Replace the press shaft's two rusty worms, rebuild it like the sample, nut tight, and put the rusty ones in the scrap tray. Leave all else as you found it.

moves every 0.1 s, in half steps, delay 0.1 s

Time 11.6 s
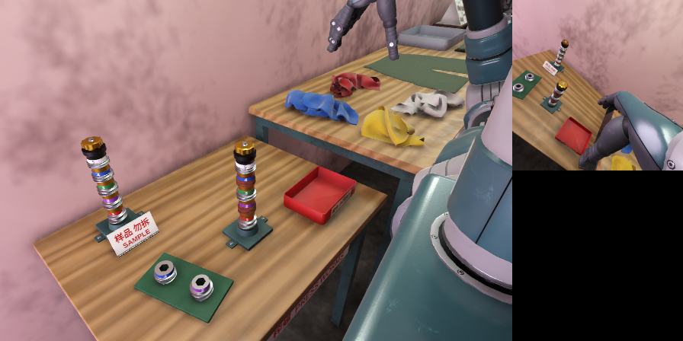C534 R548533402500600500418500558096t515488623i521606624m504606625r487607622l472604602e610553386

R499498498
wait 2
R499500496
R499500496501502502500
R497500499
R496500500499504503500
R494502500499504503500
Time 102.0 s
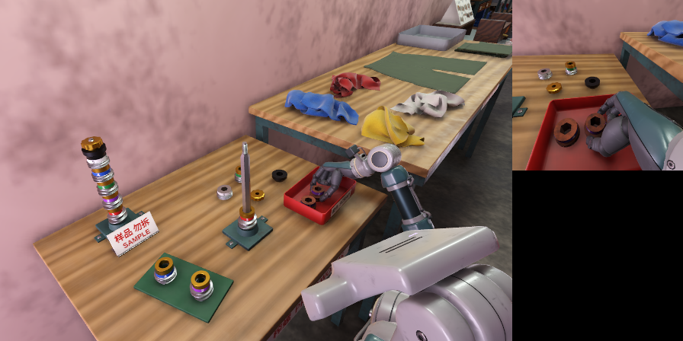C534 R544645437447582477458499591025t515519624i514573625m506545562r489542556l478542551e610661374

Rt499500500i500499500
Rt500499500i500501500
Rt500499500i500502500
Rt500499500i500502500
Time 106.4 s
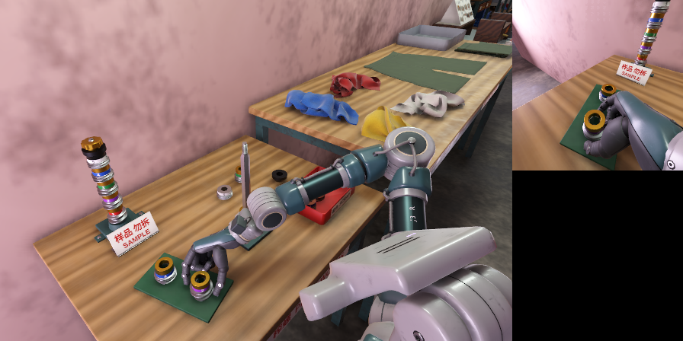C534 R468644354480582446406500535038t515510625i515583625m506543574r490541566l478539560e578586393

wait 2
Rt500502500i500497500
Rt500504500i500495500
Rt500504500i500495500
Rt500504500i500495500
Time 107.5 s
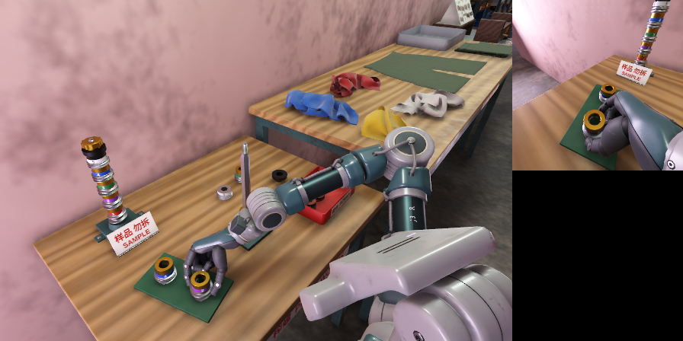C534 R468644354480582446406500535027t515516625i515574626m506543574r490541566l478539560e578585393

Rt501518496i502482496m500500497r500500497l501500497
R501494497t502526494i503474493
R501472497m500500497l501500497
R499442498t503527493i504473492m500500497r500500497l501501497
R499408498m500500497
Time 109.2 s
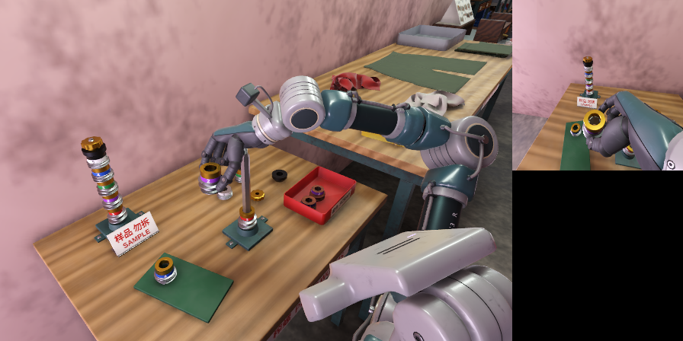C534 R478583372455582464438500578025t514519624i516573625m506544563r490542556l478541551e593571377

R544440578501536502500
R549462586502528499500
R548480589501520497500
R542498578
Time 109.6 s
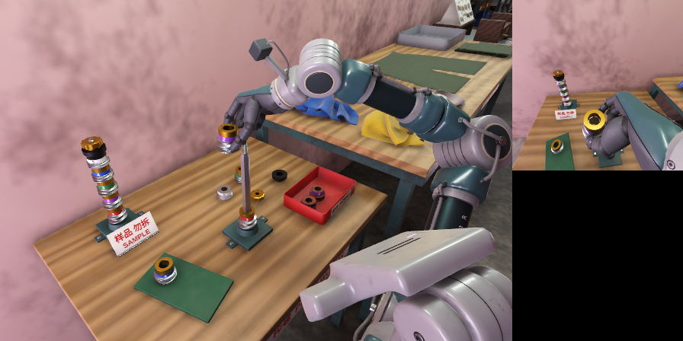C534 R486571388448582476458500591025t515518624i516572625m506545563r490543556l478541551e597569373

R530504557500504500500
R516504526
R507498506
R500496496
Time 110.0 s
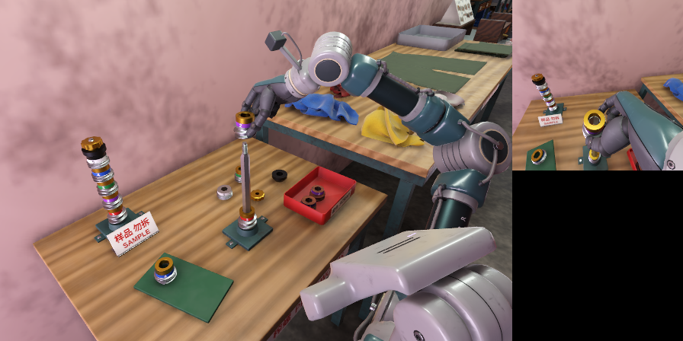C534 R492572401447582478463501593025t515518624i516572625m506545563r490543556l478541551e599573376

hold
hold
R501510497
R501524497
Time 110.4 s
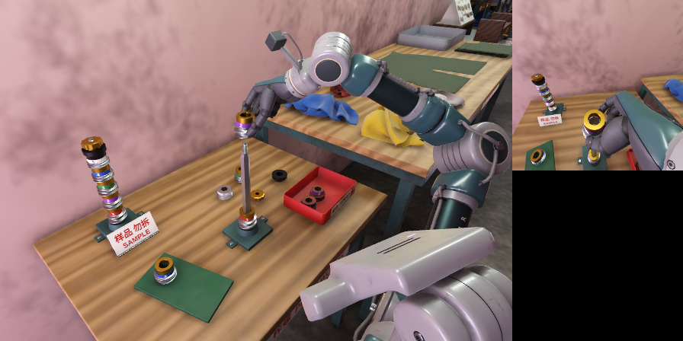C534 R492572401447582478463500593025t515518624i516572625m506545563r490543556l478541551e599573376

R501536497
R501538497e511532519
R500538496
R499538498
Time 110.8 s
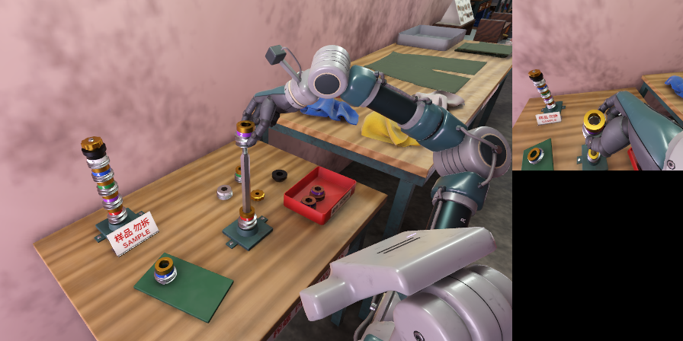C534 R492578401447582479463500593025t515518624i516572625m506545563r490543556l478541551e601577378

R499538498t505527493i502474492
R500540496
R500554496
R500570496
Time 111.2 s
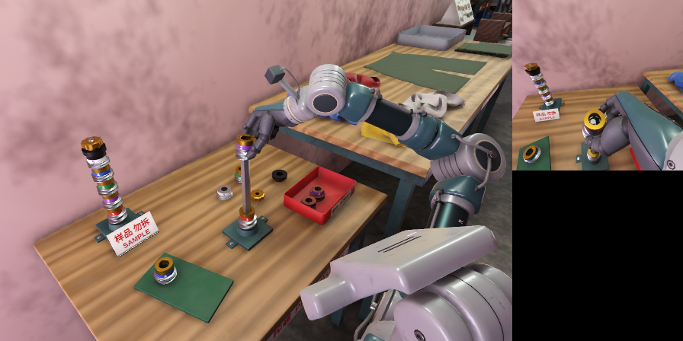C534 R492586401447582479463500593025t517518624i515573625m506545563r490543556l478541551e603583380

R503586497t501526493
R503592497500498500500
R501596497
R500594496
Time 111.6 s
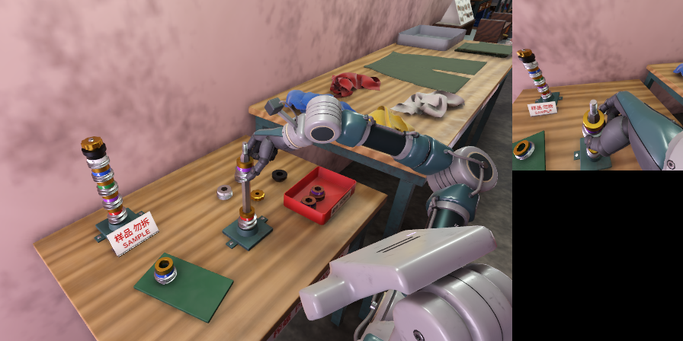C534 R492602401446582479462499593025t518519624i515573625m506545563r490543556l478541551e605594384

R502592495499500498500
R502586495
R502568495
R502546495
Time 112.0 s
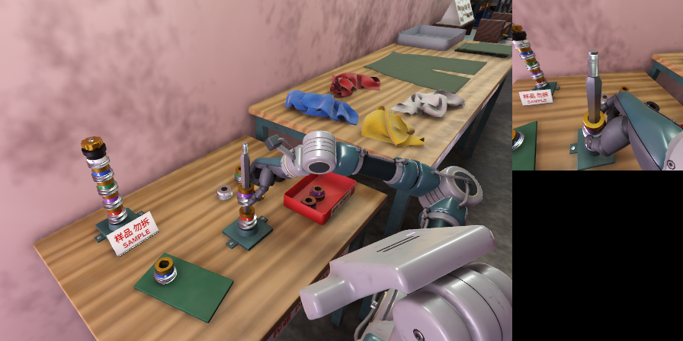C534 R492620401447582479462500593025t517519624i515573625m506545563r490543556l478541551e606610388

R500522496t501525494
hold
hold
R503502497
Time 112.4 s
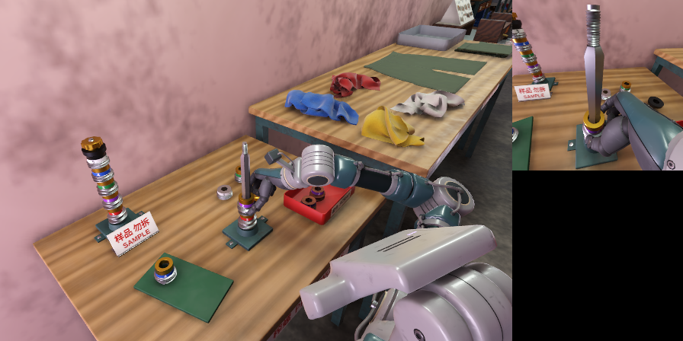C534 R492626401446582479462499593025t516519624i515573625m506545563r490543556l478541551e606616389

hold
hold
hold
R501506497t500513498i501486497
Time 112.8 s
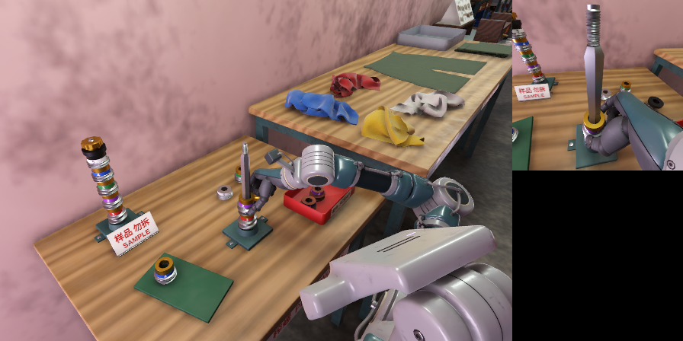C534 R492626401446582479462499593025t516519624i515573625m506545563r490543556l478541551e606617389

Rt500499500i500499500
Ri500501500
Rt500498500i500501500
Ri500501500
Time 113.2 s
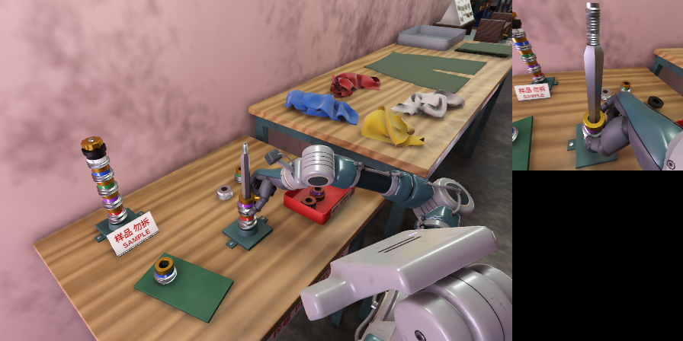C534 R492627401446582479462499593027t517518624i515575626m506545563r490543556l478541551e606617389

R504498499t500497500i500502500
R524494506t499493500i500508500m500499504r500498503l500499501
R546490519t499493500i500509500m500500506r500497504l501498505e482616504
R560488540t499495500i500506500m500500506r500498506
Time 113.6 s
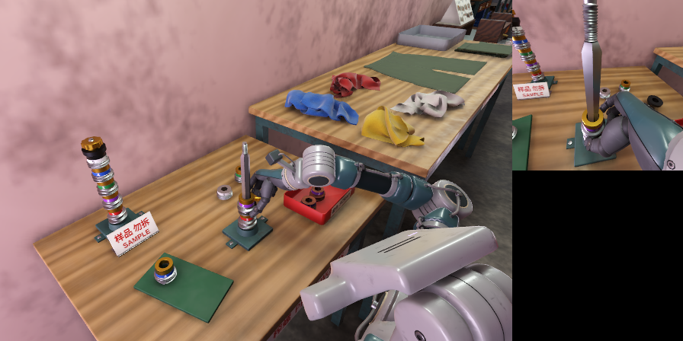C534 R494627401447582479462500593032t516515625i515579626m506545564r490543557l478541551e605622390

R556490558i500501500m500500506l500499503
R521494578499498498500m500499505r500500503l500500502
R482500594m500499504r500500502l500500502
R459504603502498499500r500500502
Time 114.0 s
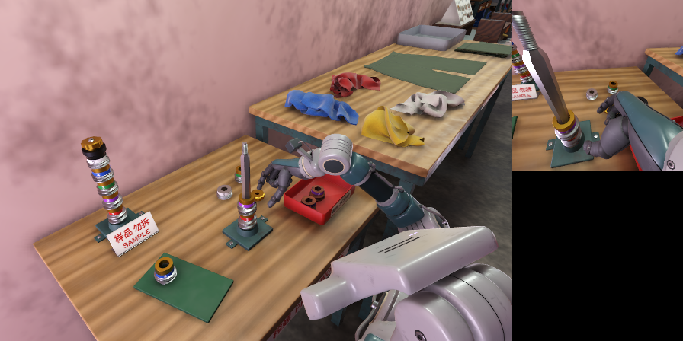C534 R504625412447582478462500592039t515510624i515584626m506544572r490541562l478539556e603638390

R460508605m500500501r500500502l501500502e518332491
R467510606m500500501r500500502e495322487
R468512608502500499500r500500502l500500502e459360498
R467518611503500501500l500500501
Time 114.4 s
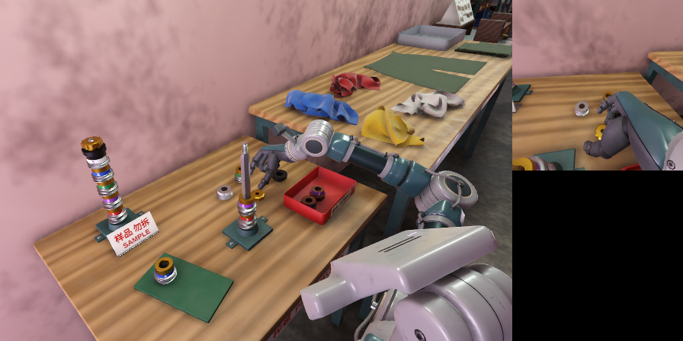C534 R496627433448582477460501592039t515510624i515584626m506544574r490540565l479539559e605607389

R469522610503500501500
R473522600503500501500
R478518583503498501500
R485512557
